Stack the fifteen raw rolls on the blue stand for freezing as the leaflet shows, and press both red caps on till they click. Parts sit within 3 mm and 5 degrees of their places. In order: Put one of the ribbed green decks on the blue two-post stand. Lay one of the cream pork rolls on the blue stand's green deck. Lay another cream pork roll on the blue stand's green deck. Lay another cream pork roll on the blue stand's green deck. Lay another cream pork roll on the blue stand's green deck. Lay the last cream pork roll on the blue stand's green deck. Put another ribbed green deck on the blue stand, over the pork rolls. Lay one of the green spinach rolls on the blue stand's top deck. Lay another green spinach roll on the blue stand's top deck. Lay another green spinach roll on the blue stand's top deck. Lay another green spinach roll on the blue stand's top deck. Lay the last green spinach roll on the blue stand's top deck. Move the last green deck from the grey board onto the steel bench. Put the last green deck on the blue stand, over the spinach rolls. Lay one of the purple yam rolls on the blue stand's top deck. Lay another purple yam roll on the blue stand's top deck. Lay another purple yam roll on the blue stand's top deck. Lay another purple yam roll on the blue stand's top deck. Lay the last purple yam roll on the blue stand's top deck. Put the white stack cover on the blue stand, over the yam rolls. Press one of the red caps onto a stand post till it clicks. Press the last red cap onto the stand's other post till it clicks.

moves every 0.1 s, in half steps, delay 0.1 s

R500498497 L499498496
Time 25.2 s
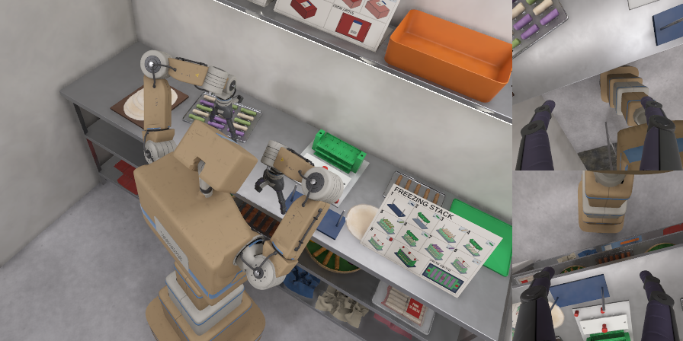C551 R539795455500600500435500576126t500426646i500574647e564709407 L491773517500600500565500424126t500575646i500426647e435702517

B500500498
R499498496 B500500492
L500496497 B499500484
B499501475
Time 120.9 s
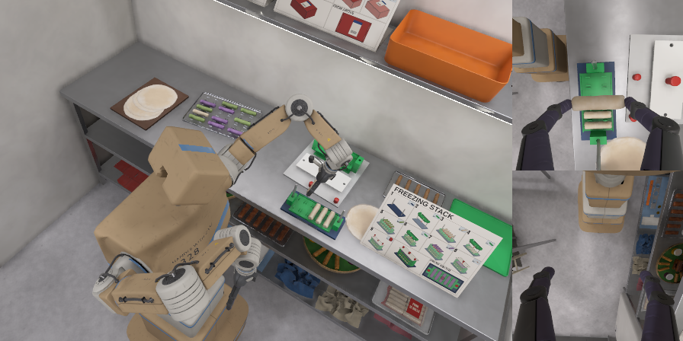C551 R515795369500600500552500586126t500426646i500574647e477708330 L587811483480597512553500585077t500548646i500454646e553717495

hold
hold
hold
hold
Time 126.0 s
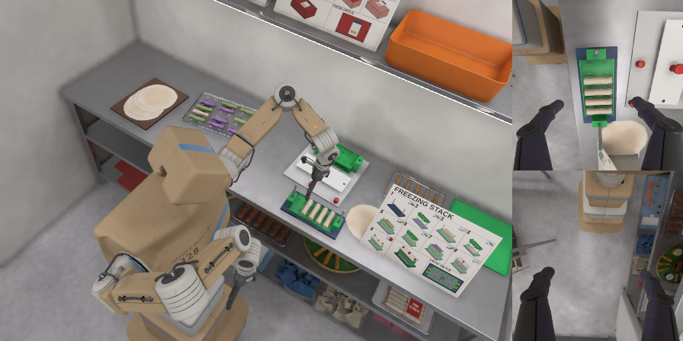C551 R515795369500600500552500586126t500426646i500574647e477709330 L587812482500600500553500585104t500560646i500440646e545719511

hold
L498498496
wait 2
L497496501
hold
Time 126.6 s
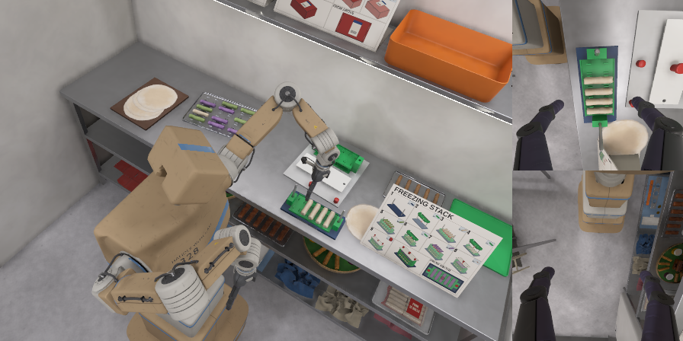C551 R515795369500600500552500586126t500426646i500574647e477709330 L587812481500600501553500585104t500560646i500440646e545719510

B498500500
B491502500
B481504500
B470505499
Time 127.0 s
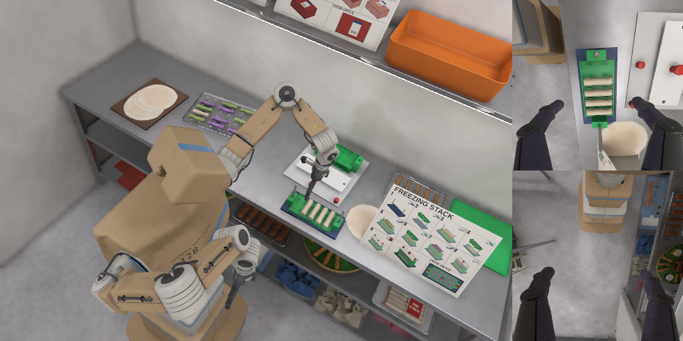C551 R514796370499600500552500586126t500426646i500574647e476709331 L586812483500600501553499585104t500560646i500440646e544719512

B461507499
B452509499
B446510500
B439511500
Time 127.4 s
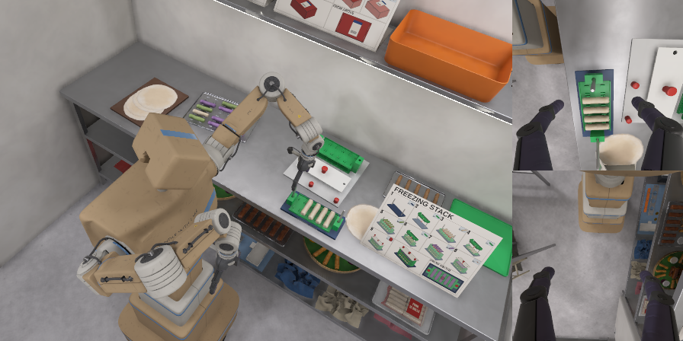C551 R499795382500600500552500585126t500426646i500574647e463708342 L572812495500600500553500585104t500560646i500440646e532719523

B435512499
B433513499
B431514499
B434513499
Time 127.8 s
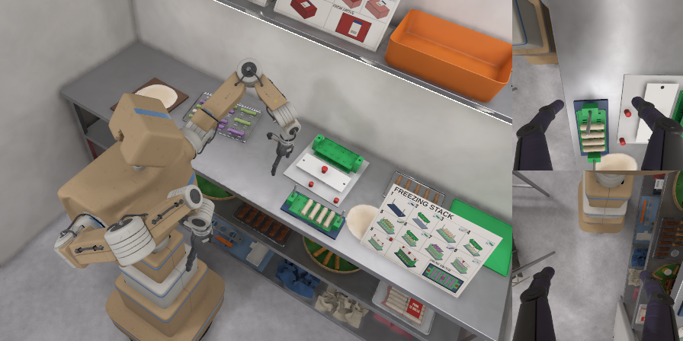C551 R478795401500600500552500585126t500426646i500574647e443709360 L551812513500600500553500585104t500560646i500440646e512719540

B434512499
B438511499
B445510499
B452509500
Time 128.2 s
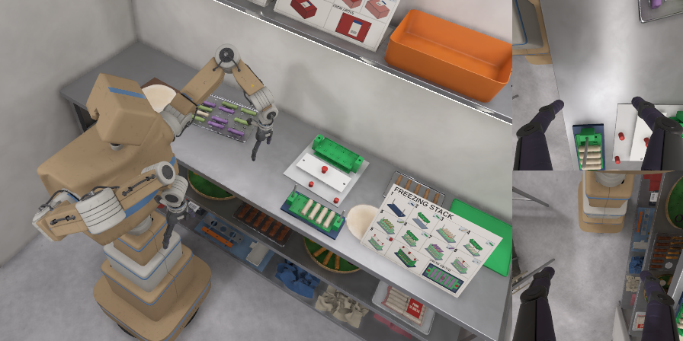C551 R458795419500600500552500585126t500426646i500574647e422709378 L531812531500600500553500585104t500560646i500440646e492719558

B460508500
B469506500
B480504499
B490502499
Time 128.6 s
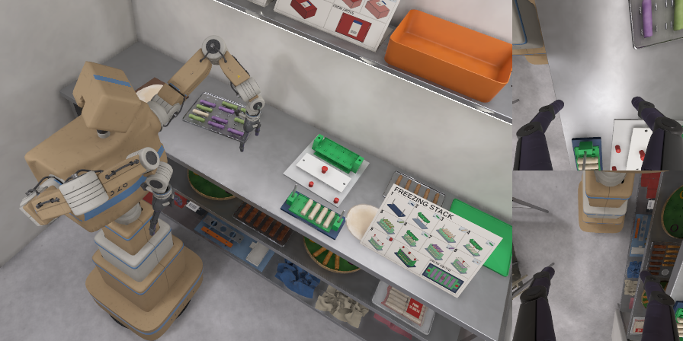C551 R446795430500600500552500585126t500426646i500574647e409709390 L519812542500600500553500585104t500560646i500440646e479719570

hold
hold
hold
hold
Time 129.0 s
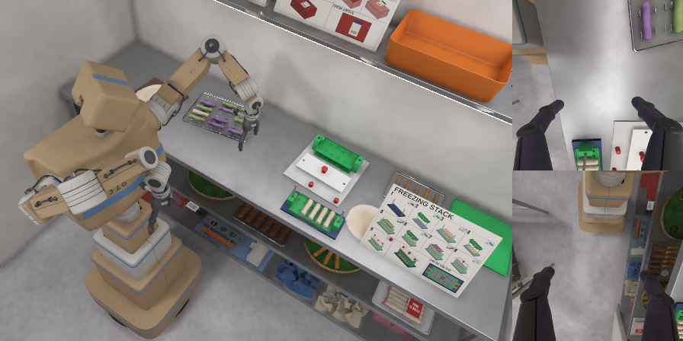C551 R446796430499600500553500585126t500426646i500574647e407709392 L519812542500600501554500584104t500560646i500440646e477719571

hold
hold
hold
L484498516502490501500
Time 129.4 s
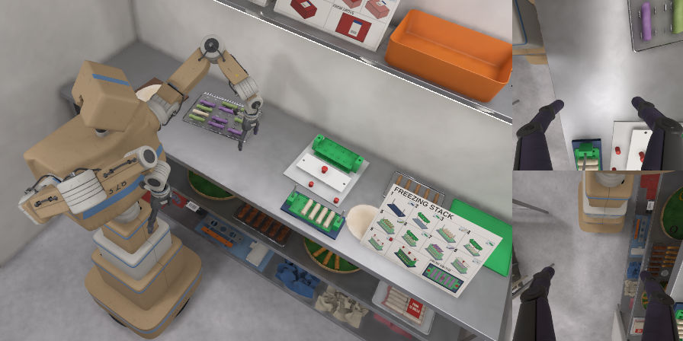C551 R445795430500600500553500585126t500426646i500574647e407709392 L519812543500600500554500584104t500560646i500440646e477719572

L468500539502478504500
L450500566503464506500
L434502584504454509500e450510550
L424504597504446509500e436498546
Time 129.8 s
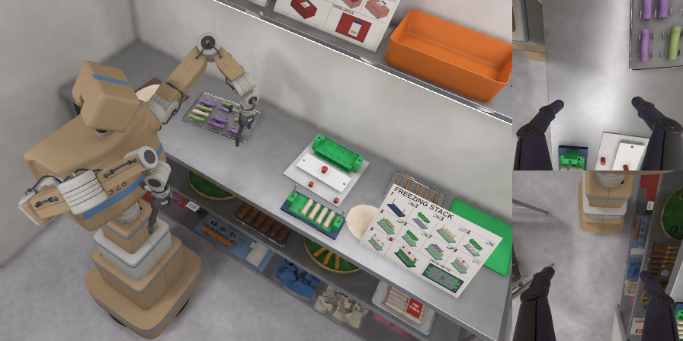C551 R446795430500600500553500585126t500426646i500574647e407709392 L511812553497600501536500593104t500560646i500440646e473721578

L422504601503444511500e431492538
L420502601502444513500
L419504606502442513500
L419504606502442513500
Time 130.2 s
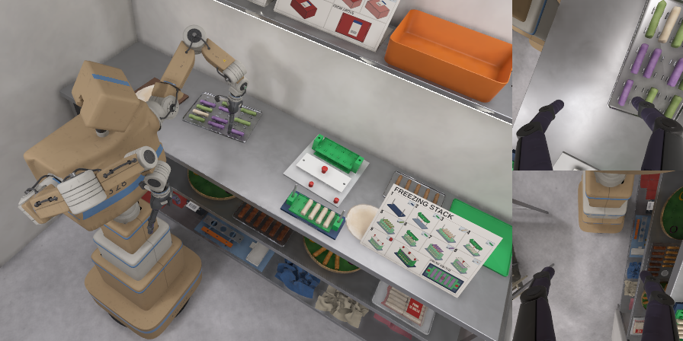C551 R445795430500600500553500585126t500426646i500574647e407709392 L495814574489599499496501600104t500560646i500440646e457721588

L420504604499444513500
L421502602497444512500
L422504605498442511500
L421508602497444510500
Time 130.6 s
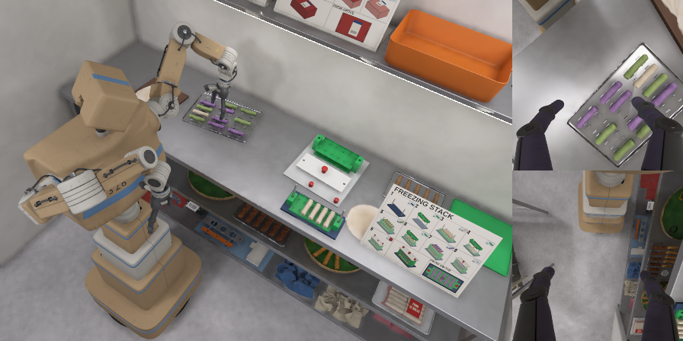C551 R445795430500600500553500585126t500426646i500574647e407709392 L479816596482598490456501590104t500560646i500440646e444720592

L421514602495444509500
L428534595495444509500
L436556585495446509500
L457572558493452508500
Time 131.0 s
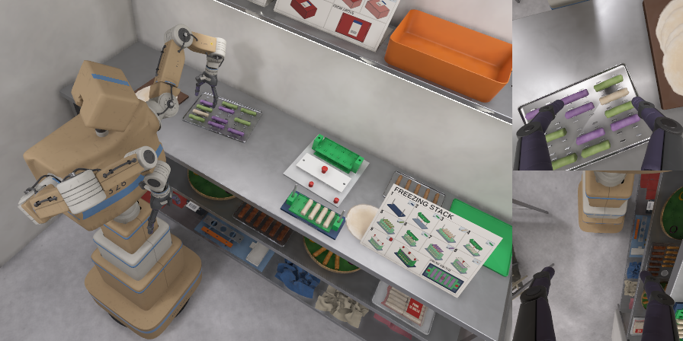C551 R445795430500600500553500585126t500426646i500574647e407709392 L463822617483596477423501563104t500560646i500440646e440725595

L476580532494458506500
L486564515498470503500
L491544507499480502500
L495522501502490501500
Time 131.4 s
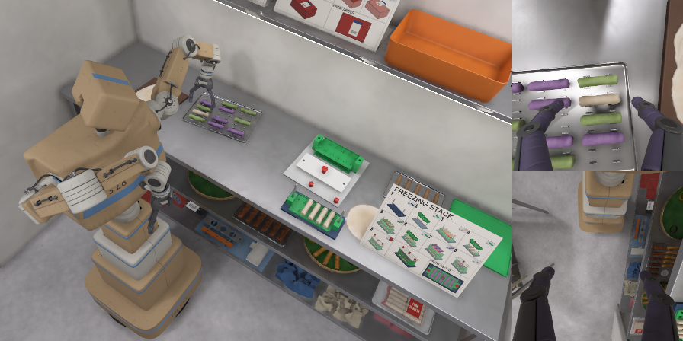C551 R446795430500600500553500585126t500426646i500574647e407709392 L458837623486594468408500540104t500560646i500440646e443740601

L497512501
L497504501
L498502499
hold
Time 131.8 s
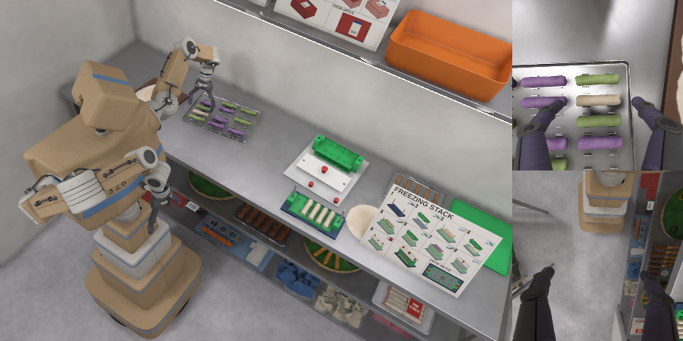C551 R446795430500600500553500585126t500426646i500574647e407709392 L458840624487594468407500537104t500560646i500440646e443743601

hold
hold
L498510499t500497500i500503500
L498526499499500497500t500493500i500509501
L498532499t500497500i500503500
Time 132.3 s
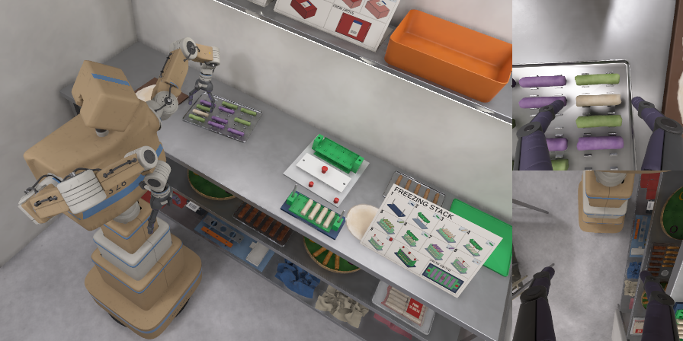C551 R445795430500600500553500585126t500426646i500574647e407709392 L458841624487594468407500537103t500560646i500440646e443744602

L496530500t500495501i500507501
L498524499t500502500i500502500
L498516499t500497500i500508500
L498508499t500501499i500497499
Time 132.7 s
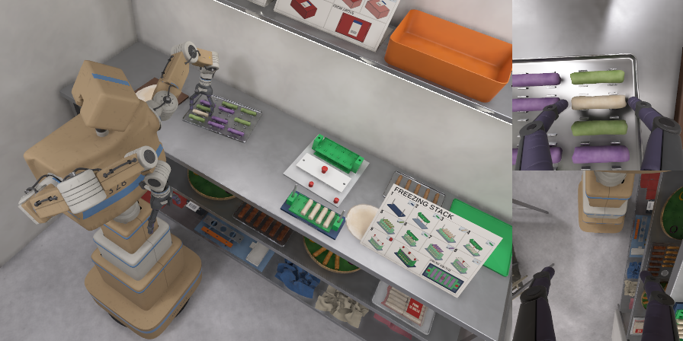C551 R446795430500600500553500585126t500426646i500574647e407709392 L458848624488594468407501537091t500555647i500447647e444749602

hold
Li500495500
Lt500501500
Lt500494500i500506500
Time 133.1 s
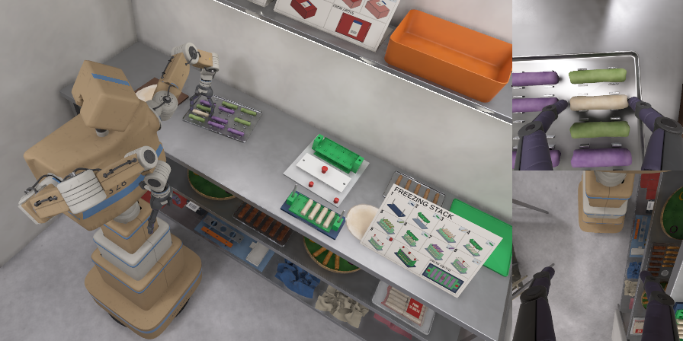C551 R446795430500600500553500585126t500426646i500574647e407709392 L459849624488594468407501537094t500556646i500445647e444750602

Lt500493500i500505500
Li500505500
Lt500502500i500501500
Lt500500501i500507501
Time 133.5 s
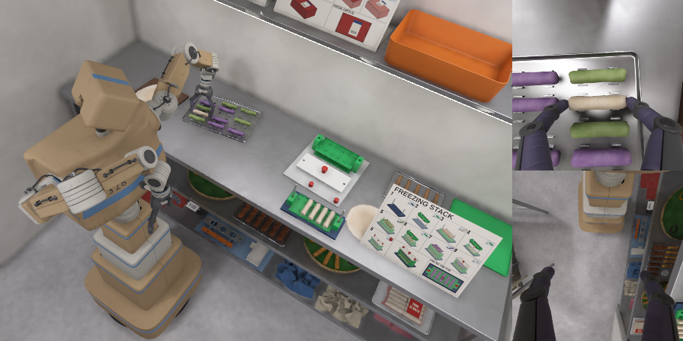C551 R446795430500600500553500585126t500426646i500574647e407709392 L458849624488594468407501537085t500551646i500449647e444750602

Lt500497501i500510501
L497494498i500509500
L497482498t500493500i500508500
L497466498500502500500
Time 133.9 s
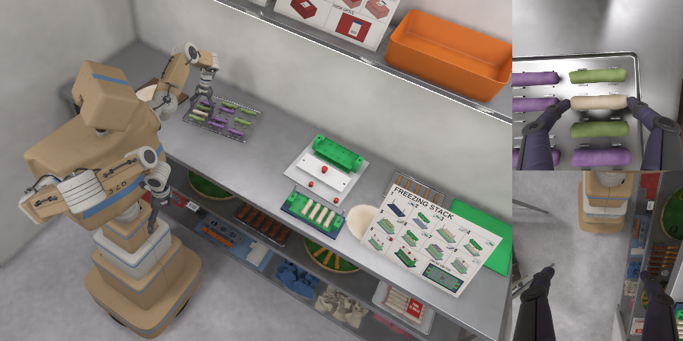C551 R446795430500600500553500585126t500426646i500574647e407709392 L459849624488594468407501537083t500552646i500452647e444750602

L497436498500512500500t500492500i500508500
L500410496500526500500
L513398478500542500500t500494500
L530398453497556501500
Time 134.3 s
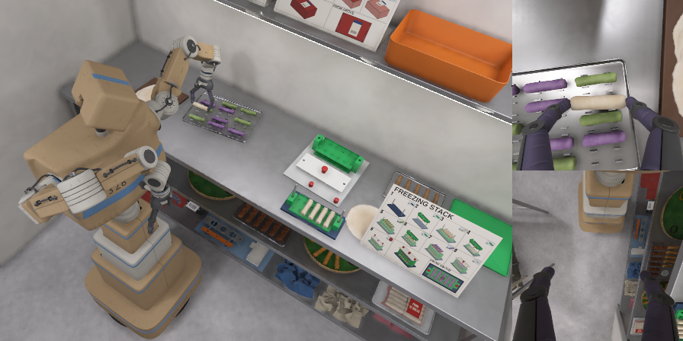C551 R445795430500600500553500585126t500426646i500574647e407709392 L459835624484594471413500549080t500550646i500453647e444741601

L549426424497562501500i500509500
L567456402497564501500
L574474393497564501500
L575478391498564499500t500494500i500509499
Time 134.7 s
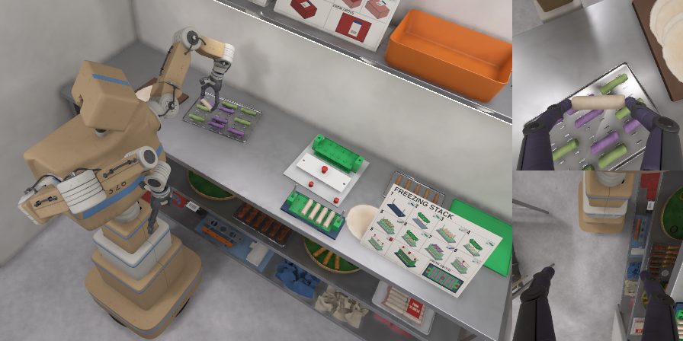C551 R446795430500600500553500585126t500426646i500574647e407709392 L471821607472594481443500582079t500549646i500454647e449726594

L574478390498562499500e561484466
L571480391498560499500e574486457
L574480390497562501500e581486445
L574478393498562499500t500495500i500506500e583486433
